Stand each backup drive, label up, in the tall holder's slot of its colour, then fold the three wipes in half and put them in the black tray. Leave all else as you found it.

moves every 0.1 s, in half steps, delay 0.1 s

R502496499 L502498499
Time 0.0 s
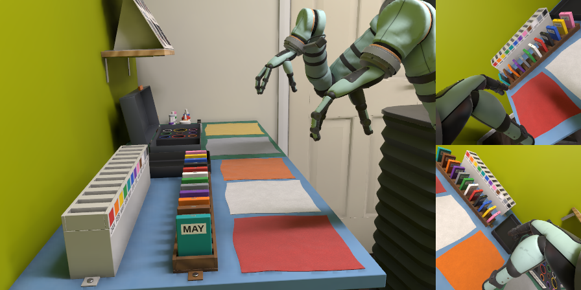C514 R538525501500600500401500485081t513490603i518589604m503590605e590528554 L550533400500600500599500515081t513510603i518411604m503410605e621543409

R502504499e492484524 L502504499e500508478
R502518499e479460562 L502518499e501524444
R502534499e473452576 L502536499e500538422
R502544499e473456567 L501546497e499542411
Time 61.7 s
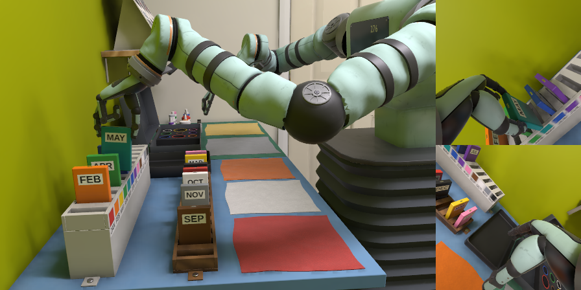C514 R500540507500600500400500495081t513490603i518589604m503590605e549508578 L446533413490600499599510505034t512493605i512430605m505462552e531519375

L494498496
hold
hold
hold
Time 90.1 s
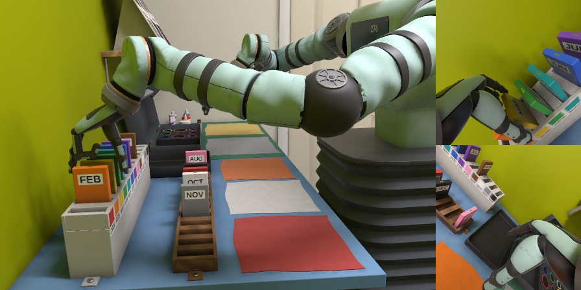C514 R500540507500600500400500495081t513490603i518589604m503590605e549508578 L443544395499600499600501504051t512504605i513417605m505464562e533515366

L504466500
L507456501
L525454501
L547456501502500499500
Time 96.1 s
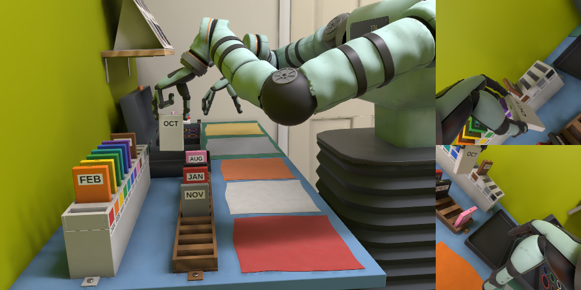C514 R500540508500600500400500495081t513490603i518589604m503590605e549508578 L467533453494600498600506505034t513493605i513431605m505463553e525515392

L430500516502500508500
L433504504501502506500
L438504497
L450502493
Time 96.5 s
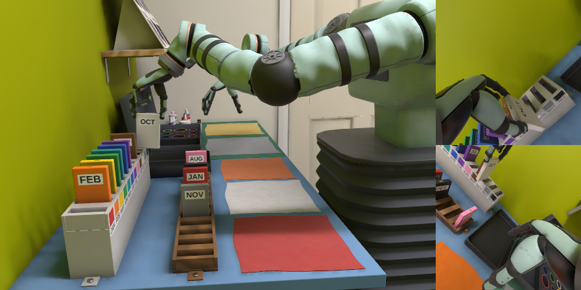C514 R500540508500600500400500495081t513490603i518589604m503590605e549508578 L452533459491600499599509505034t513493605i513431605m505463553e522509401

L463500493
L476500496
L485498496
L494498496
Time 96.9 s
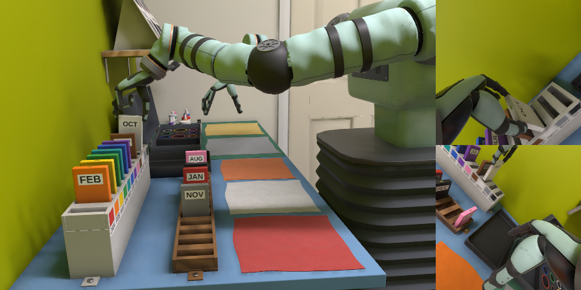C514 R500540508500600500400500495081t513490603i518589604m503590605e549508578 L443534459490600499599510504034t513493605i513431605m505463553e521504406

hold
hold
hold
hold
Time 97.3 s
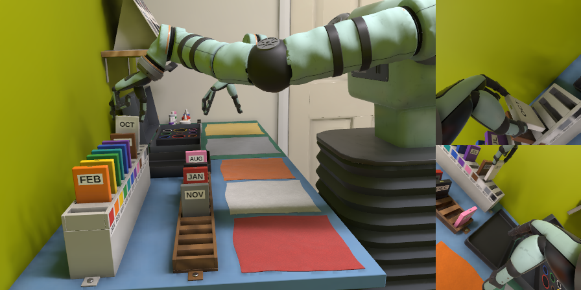C514 R500540508500600500400500495081t513490603i518589604m503590605e549508578 L442534458490599499599510504034t513493605i513431605m505463553e521504406

L501498497
L501500497
L501504497
L503506496
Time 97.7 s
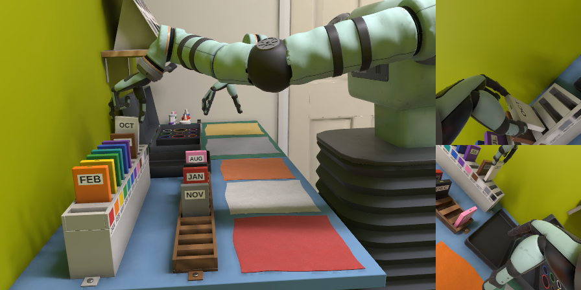C514 R500540508500600500400500495081t513490603i518589604m503590605e549508578 L441534458490599499599510504034t513493605i513431605m505463553e521504406

L504506498
L504504498
L505502497
L505500497501500497500
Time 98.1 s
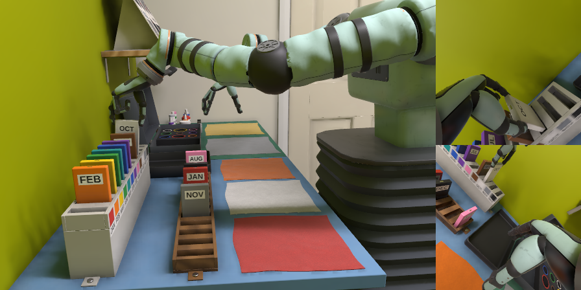C514 R500540508500600500400500495081t513490603i518589604m503590605e549508578 L441536458490599499599511504034t513493605i513431605m505463553e522505406

L501502497501500493500
L495506498501500488500
L492510497501500488500
L493512499500500491500
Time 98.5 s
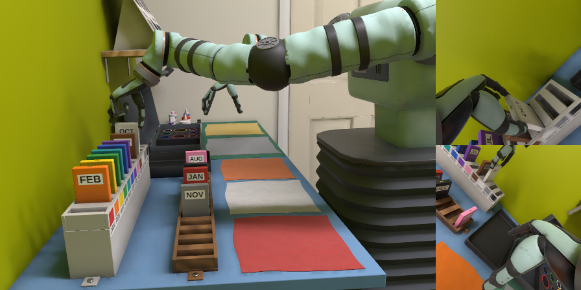C514 R500540508500600500400500495081t513490603i518589604m503590605e549508578 L441538458496600500600504504034t513493605i513431605m505463553e522504409

L496512497
L503508496501500497500
L505506497
L504504498
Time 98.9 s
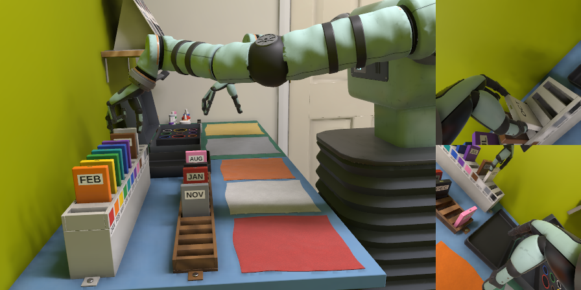C514 R500540508500600500400500495081t513490603i518589604m503590605e549508578 L440542458500600500600500504034t513493605i513431605m505463553e522502412

hold
hold
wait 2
L505496496
hold
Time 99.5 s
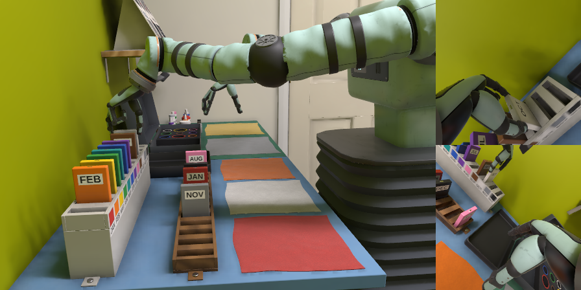C514 R500540508500600500400500495081t513490603i518589604m503590605e549508578 L440542458500600500600500504034t513493605i513431605m505463553e522503413

L505496496
hold
hold
hold
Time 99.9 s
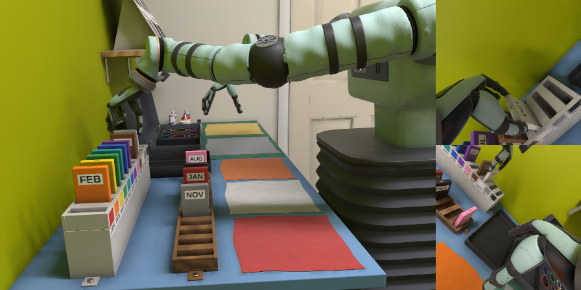C514 R500540508500600500400500495081t513490603i518589604m503590605e549508578 L440542458500600500600500504034t513493605i513430605m505463553e522503412

Lt501489499i501511499
Lt500499500i500501500
Lt500501500i500499500
Lt500501500i500498500
Lt500502500i500498500
Lt500502500i500498500
Lt500508500i500491500m500501504
Lt500508500i500490500m500500505
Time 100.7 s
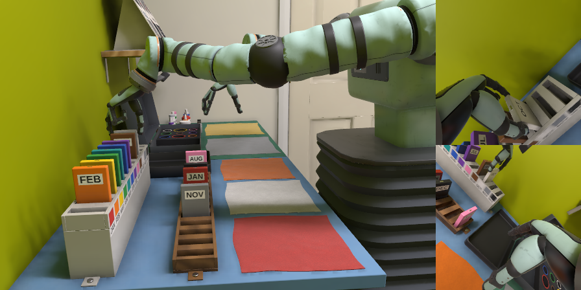C514 R500540508500600500400500495081t513490603i518589604m503590605e549508578 L440542458500600500600500504039t513496604i513427605m505463553e522503412

Lm500500505
Lm500500505
Lm500500505
hold
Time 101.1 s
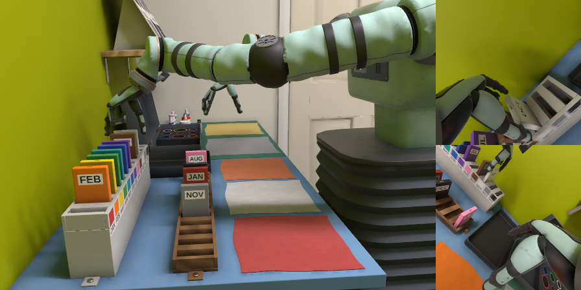C514 R500540508500600500400500495081t513490603i518589604m503590605e549508578 L440542458500600500600500504051t512504604i513418605m505463558e522503412

hold
hold
L503490496
L503482496
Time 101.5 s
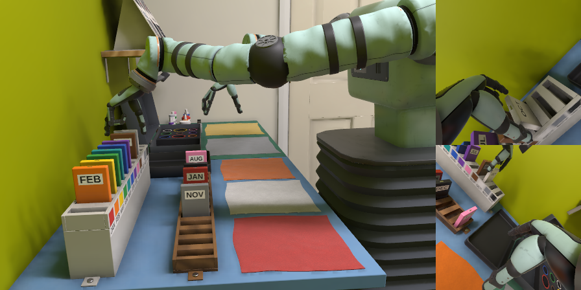C514 R500540508500600500400500495081t513490603i518589604m503590605e549508578 L440542458500600500600500504052t513505604i513418605m505463562e522503412

L505468497
L511460499
L531462500e497498475
L554470500
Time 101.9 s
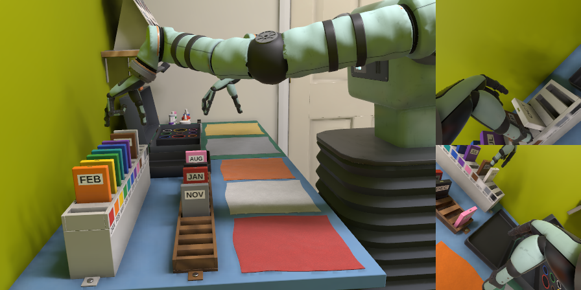C514 R500540508500600500400500495081t513490603i518589604m503590605e549508578 L441536458500600500600500504052t513505604i513418605m505463562e521501411

L575482499
L587494500
L590504494
L589510486
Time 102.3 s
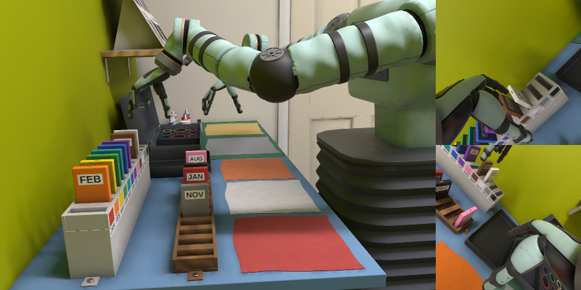C514 R500540507500600500400500495081t513490603i518589604m503590605e549508578 L457533458499600500600501504052t513505604i513418605m505463562e522508401

L577524471e518542451
L567538454
L560546444
L557548443
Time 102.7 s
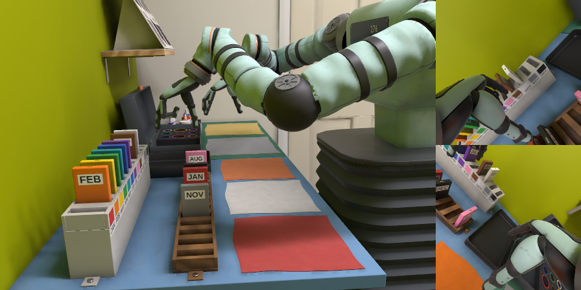C514 R500540508500600500400500495081t513490603i518589604m503590605e549509578 L473540451499600500600501504052t513505604i513418605m505463562e527518389

L549554454
L539562465
L522564481
L507558492
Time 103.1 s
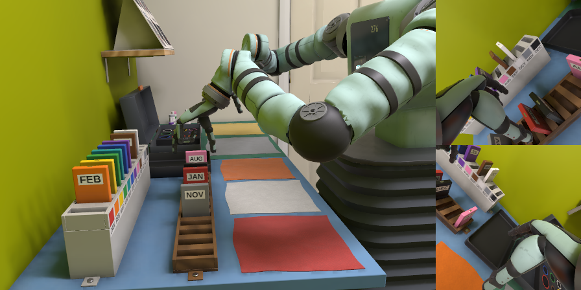C514 R500540507500600500400500495081t513490603i518589604m503590605e549508578 L482552442500600500600500504052t513505604i513418605m505463562e535528378

L504546498
L502534499
L502524499
L504514498
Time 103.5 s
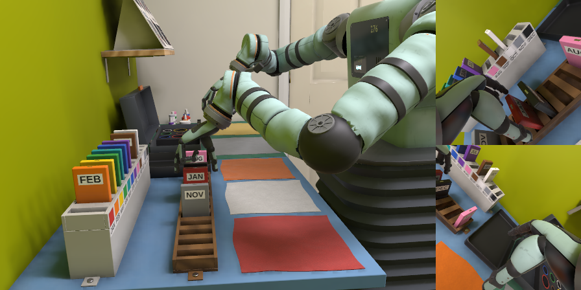C514 R500540508500600500400500495081t513490603i518589604m503590605e549509578 L482562442500600500600500504052t513505604i513418605m505463562e538532377

L504506498
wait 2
Lt500497500i500504500
Lt500495500i500506500
Lt500495500i500506500
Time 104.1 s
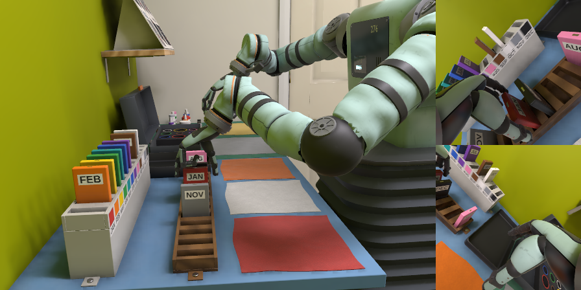C514 R500540508500600500400500495081t513490603i518589604m503590605e549509578 L482564442500600500600500504051t513504604i513418605m505463562e539533377

Lt500495500i500506500
Lt500495500i500506500
Lt500495500i500506500
Lt500496500i500506500
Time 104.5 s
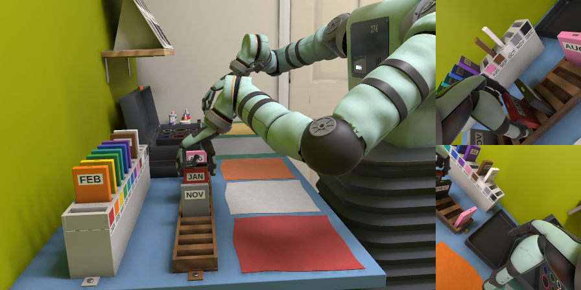C514 R500540508500600500400500495081t513490603i518589604m503590605e549509578 L482564442500600500600500504040t513498605i513426605m505463562e539533377

Lt500496500i500505500
Lt500498500i500503500
Lt500490500i500511499m500500498
Lt501482499i501519498m500500497
Lt501479498i501521497
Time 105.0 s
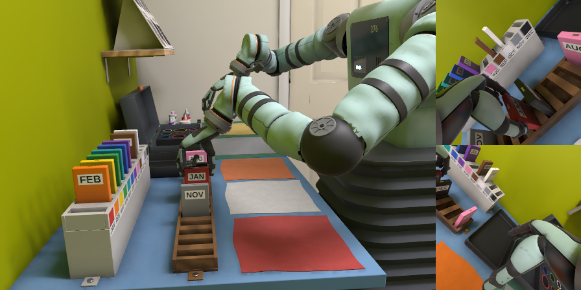C514 R500540508500600500400500495081t513490603i518589604m503590605e549509578 L482564442500600500600500504035t513495605i513430605m505463561e539533377

Lt501478497i502522496m500500497
hold
Lm500500497
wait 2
Lm500500498
hold
L500496500
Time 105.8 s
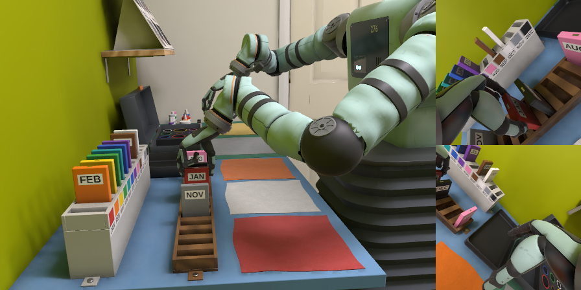C514 R500540508500600500400500495081t513490603i518589604m503590605e549509578 L482564442500600500600500504034t513494604i512431605m505463556e539533377

Lm500500498
hold
hold
L502492499
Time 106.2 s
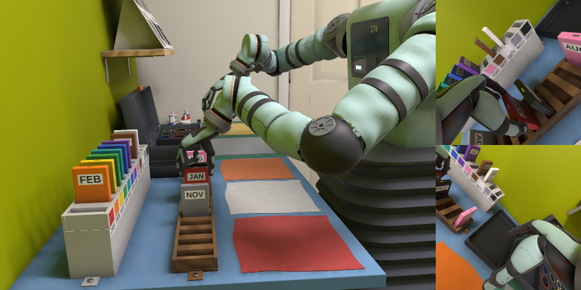C514 R500540508500600500400500495081t513490603i518589604m503590605e549509578 L482564442500600500600500504034t513494604i512431605m505463553e539533377

L502488499
L504484498
L504480498
L502470499
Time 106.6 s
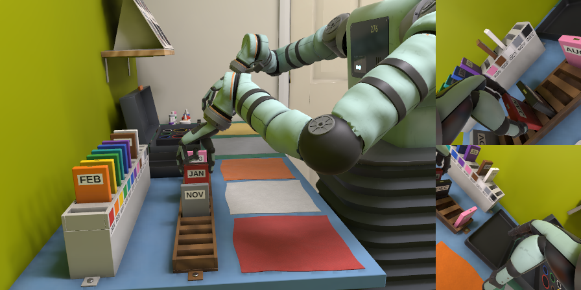C514 R500540508500600500400500495081t513490603i518589604m503590605e549509578 L482562442500600500600500504034t513494604i512431605m505463553e539533377

L502460499
L502448499e485478501
L502436499e481472503
L502426499e478468506
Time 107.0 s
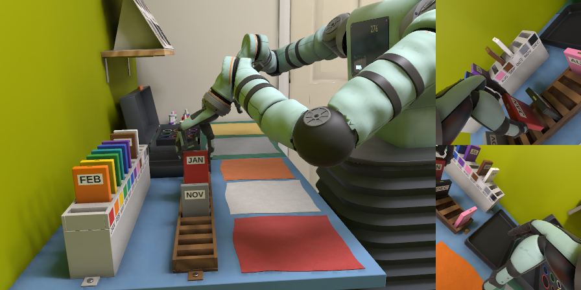C514 R500540508500600500400500495081t513490603i518589604m503590605e549508578 L482553442500600500600500504034t513494604i512431605m505463553e536530377

L502420495
L497428475
L491442451
L486464431499498503500
